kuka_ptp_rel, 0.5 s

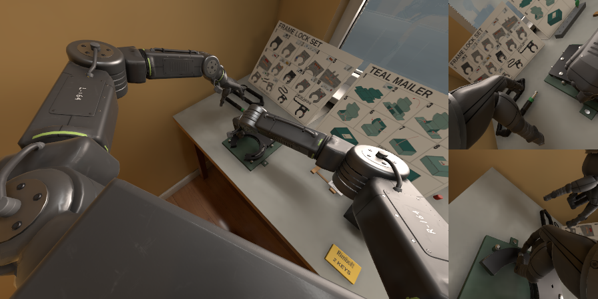R joints 69 0 -94 71 47 -53 41, 532 147 819, 1 -7 -100, 74 67 -5, 0, tips 15 29 91, 16 48 92, 6 36 57, -8 35 51, -18 34 46. L joints 90 44 -110 75 107 -35 -17, 633 221 892, 0 0 -100, -76 65 0, 81, tips 13 11 103, 20 -89 104, 6 -90 105, -9 -33 55, -18 -33 50. Torso joints 712. Base. Camera 118 30 1368, 49 22 -84, 40 -91 0

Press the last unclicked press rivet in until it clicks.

R: PTP_REL {A1 -0.02, A2 -0.16, A3 0.09, A4 -0.35, A5 0.44, A6 -0.03, A7 -0.34}
R: GRIP(0.0)
R: SET_thumb({thumb_x 0.4, thumb_y 0.0, thumb_z 0.9})
R: SET_index({index_x -0.3, index_y 1.1, index_z 0.1})
R: SET_middle({middle_x 0.0, middle_y 1.0, middle_z -1.1})
R: SET_ring({ring_x 0.0, ring_y 0.0, ring_z -1.1})
